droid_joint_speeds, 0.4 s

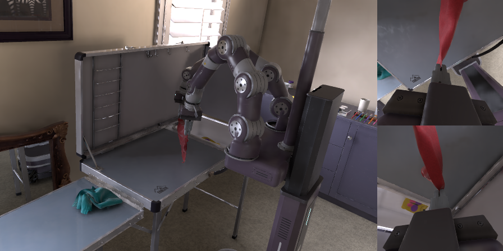R joints -13 33 21 75 0 46 -120, 538 -76 976, 9 2 -100, 73 68 9, 2. L joints -18 6 32 108 -1 30 -27, 384 83 976, 8 -2 -100, -72 -69 -5, 2. Torso joints 716. Base. Camera -379 1268 1580, 50 -78 -37, -81 -57 11

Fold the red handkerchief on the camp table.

[0.12, -0.24, 0.10, 0.26, 0.02, -0.13, 0.38, 0.96, 0.02, 0.09, -0.06, -0.13, 0.01, 0.08, -0.55, 0.98, 0.000, 0.000, 0.000, 0.000]
